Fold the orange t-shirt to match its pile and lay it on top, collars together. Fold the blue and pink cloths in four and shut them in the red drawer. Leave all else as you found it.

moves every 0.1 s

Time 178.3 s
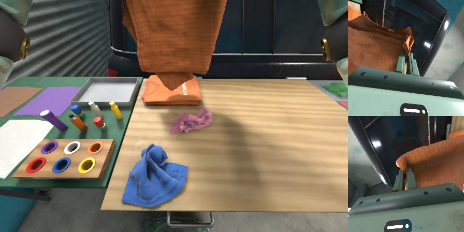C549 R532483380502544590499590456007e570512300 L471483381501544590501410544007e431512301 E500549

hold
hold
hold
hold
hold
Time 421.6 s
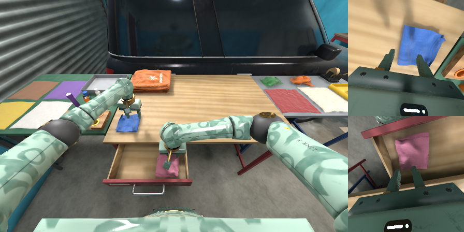C549 R498643310500600506400500500030e569573301 L442635365496600500400496500057e415575298 E500549

R504499497500494501497 L501503500500500500497
R506498494499488502500 L501508500
R508498493499484502496 L502511500500500500496
R508498493500484502493 L502510500500500500494
R508498492500484502500 L501510501
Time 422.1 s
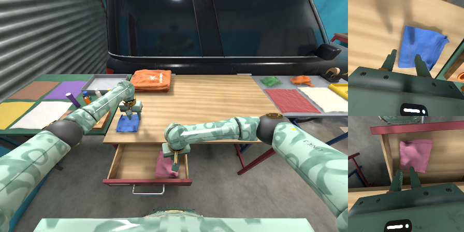C549 R501643307497600505402498480020e574573300 L442639365496600500400496500048e417576298 E500549

R508498492499484501500 L501510501
R508498492500485501500 L501509500
R508499492500485502496 L500507500
R507500492500485502500 L500506500
R507500492501485502500 L500506500
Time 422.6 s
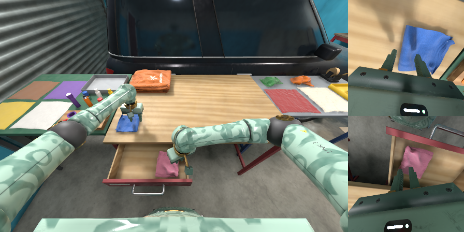C549 R505642303492600503412495453016e580573299 L442643366496600500400496500048e420577298 E500549

R507500492501485502500 L500506500
R507499492501485502496 L501506500
R508499492500486502500 L501506499
R508500492500486502500 L501506499
R507500492501485502500 L500505500
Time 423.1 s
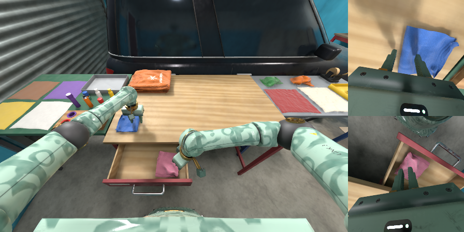C549 R509642299488599502427492432012e587574296 L443647366496600500400496500048e421578298 E500549

R506500492502484503497 L500504500
R506499491502484503500 L499503500
R506499491502484503500 L500503500
R506500492501485503500 L500503500
R505500492501485503500 L500503499
